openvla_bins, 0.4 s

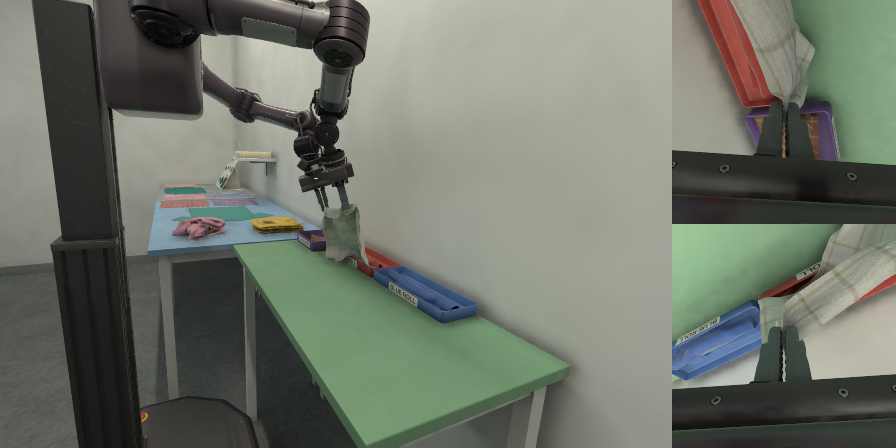R 28 -55 993, 26 90 34, -6 -33 94, 3. L -37 -57 1155, 27 91 33, -96 28 -1, 3. Base. Camera 365, 3 -98 -21

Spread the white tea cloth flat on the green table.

106 145 122 125 127 133 12 110 144 123 126 127 133 11 128 128 128
